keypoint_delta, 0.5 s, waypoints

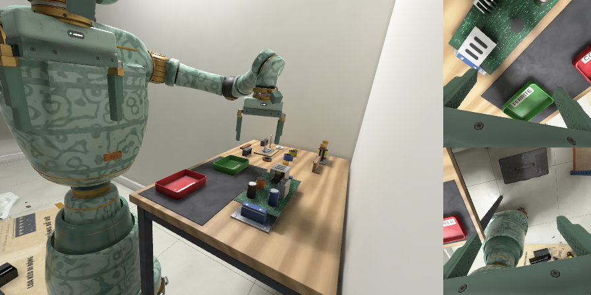R -207 61 304, 0 100 0, -52 0 -85, 110. L 123 153 630, -1 100 1, -100 -1 4, 110. Base. Camera 316, 2 29 96, 100 -8 0

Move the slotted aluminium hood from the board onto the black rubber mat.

R500501500 L583496481522500565482500437
